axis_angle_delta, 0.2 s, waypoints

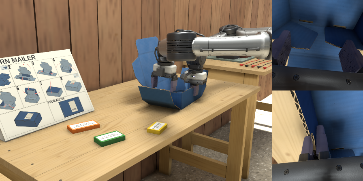R 470 10 45, 0 0 -100, 100 -1 0, 3. L 564 157 95, 3 1 -100, -100 4 -3, 88. Camera -55 1379 451, 51 -82 -26, -85 -53 0

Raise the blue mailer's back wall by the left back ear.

right position: 0.1 0.0 -0.3; rotation: -0.07 -0.03 -1.00 1.7; gripper: 0.0
left position: -1.0 0.0 -1.3; rotation: -0.26 0.97 0.00 1.9; gripper: 7.4
